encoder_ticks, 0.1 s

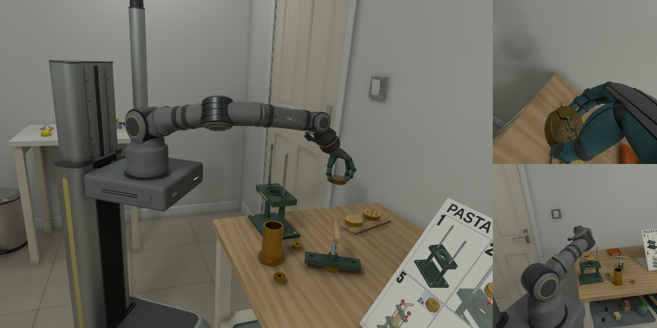R joints -164 -73 -109 61 -74 46 14, 655 200 131, 0 1 -100, 87 50 0, 49, tips 12 7 105, 21 68 105, 5 69 105. Torso joints 541. Base. Camera 653 -938 503, -26 92 -30, 96 28 5
184,1213,806,2738,1203,2570,2208,49,12,7,105,21,68,105,5,69,105,541,0,0,2048

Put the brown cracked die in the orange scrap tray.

183,1213,806,2737,1203,2571,2208,34,14,29,102,19,57,104,5,58,103,541,1,16,2031
